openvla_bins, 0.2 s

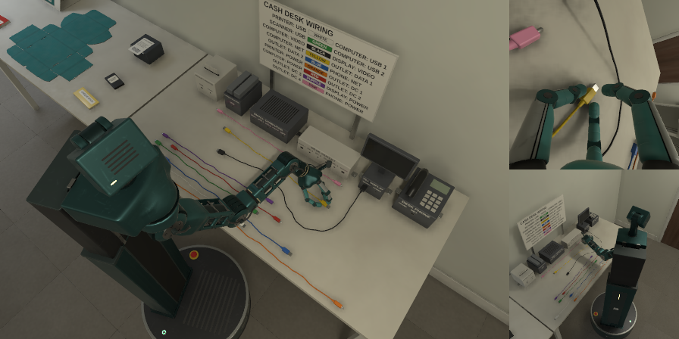R 270 121 1410, 54 79 28, -38 52 -76, 28, tips 0 -23 153, 19 11 152, -19 11 153. Base. Camera 1292, -3 -53 -85

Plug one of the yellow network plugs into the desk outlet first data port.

128 130 132 128 128 128 49 128 128 128 128 128 128 128 128 128 128 128 128
